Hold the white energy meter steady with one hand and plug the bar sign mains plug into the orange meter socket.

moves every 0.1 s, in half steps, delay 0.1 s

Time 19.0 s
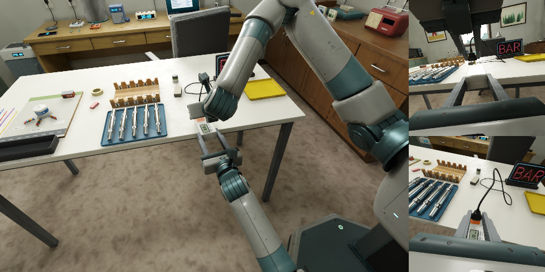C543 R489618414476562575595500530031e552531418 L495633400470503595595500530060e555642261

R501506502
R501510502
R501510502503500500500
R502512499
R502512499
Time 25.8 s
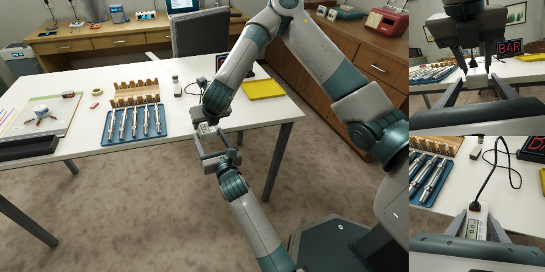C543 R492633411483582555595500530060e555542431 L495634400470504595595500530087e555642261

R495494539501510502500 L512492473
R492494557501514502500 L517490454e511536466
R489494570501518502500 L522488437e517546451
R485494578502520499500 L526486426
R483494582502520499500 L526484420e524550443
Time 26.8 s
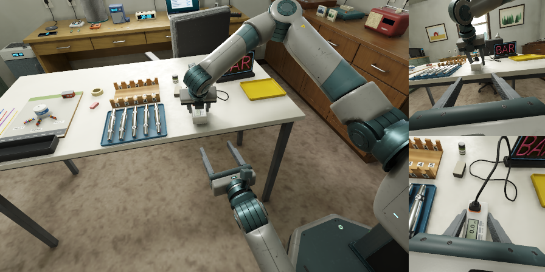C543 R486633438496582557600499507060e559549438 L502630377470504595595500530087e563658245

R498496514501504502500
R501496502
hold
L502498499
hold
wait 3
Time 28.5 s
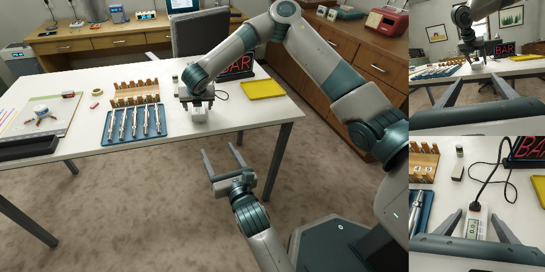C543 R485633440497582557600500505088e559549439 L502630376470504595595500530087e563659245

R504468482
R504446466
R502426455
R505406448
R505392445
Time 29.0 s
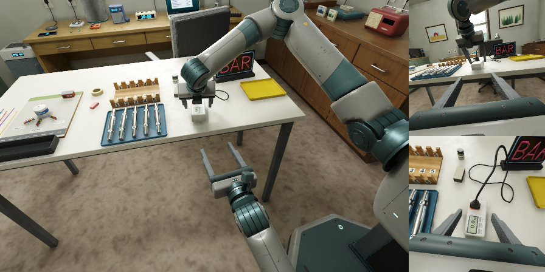C543 R486624435497582557600500505088e559543435 L502630376470504595595500530087e563659245

R505382445
R504386451
R503406459
R503434472
R503464485
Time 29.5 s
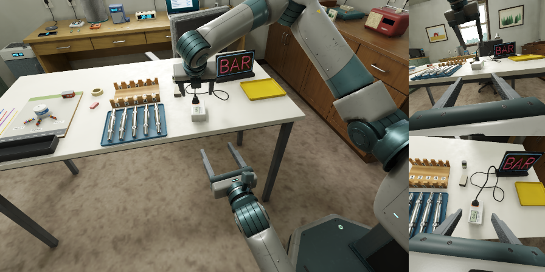C543 R486602424497582557600500506088e562532427 L502630376470504595595500530087e563659245

hold
hold
hold
hold
hold
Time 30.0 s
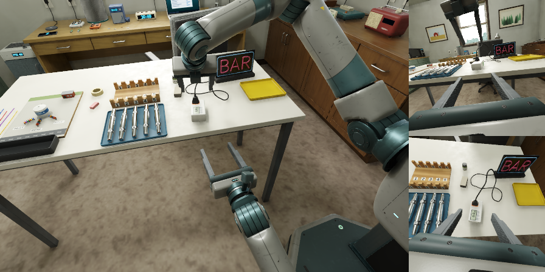C543 R486600423497582557600500505088e562531426 L502630376470504595595500530087e563659245

hold
hold
hold
hold
hold
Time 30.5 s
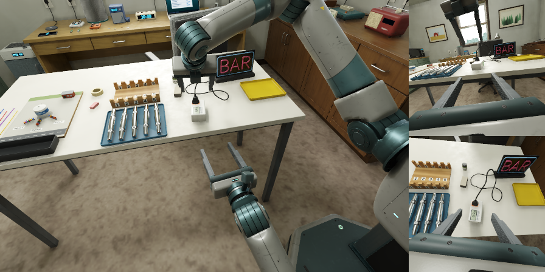C543 R486600423497582557600500505088e562531426 L502630376470504595595500530087e563659245

done
